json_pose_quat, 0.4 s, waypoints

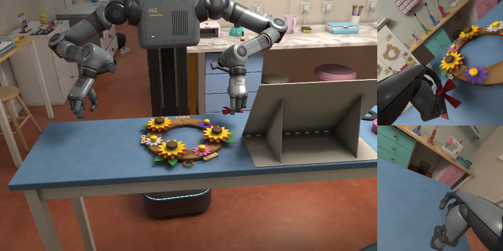R 488 -354 84, 1 0 -100, 82 -57 1, 26, tips 17 17 107, 27 76 109, 6 43 75, -13 40 67. L 530 193 62, 1 0 -100, -99 13 -1, 6, tips 16 -30 107, 25 -60 109, 6 -44 64, -13 -42 57. Base. Camera 1541 -133 603, -86 13 -49, 16 99 -2
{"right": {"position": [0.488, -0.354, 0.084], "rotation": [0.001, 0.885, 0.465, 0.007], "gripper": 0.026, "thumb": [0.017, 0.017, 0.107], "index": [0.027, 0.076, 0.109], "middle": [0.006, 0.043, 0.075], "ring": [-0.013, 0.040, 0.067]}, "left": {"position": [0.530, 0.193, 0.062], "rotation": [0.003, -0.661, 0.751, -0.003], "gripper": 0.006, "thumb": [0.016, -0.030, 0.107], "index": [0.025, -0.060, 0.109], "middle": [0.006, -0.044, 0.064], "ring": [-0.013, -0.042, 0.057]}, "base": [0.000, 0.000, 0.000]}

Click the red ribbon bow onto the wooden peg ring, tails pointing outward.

{"right": {"index": [0.026, 0.076, 0.109], "ring": [-0.013, 0.040, 0.066]}, "left": {"position": [0.493, 0.048, 0.061], "rotation": [0.000, -0.636, 0.771, -0.001], "gripper": 0.000, "thumb": [0.018, -0.038, 0.104], "index": [0.024, -0.051, 0.104], "ring": [-0.013, -0.041, 0.057]}}
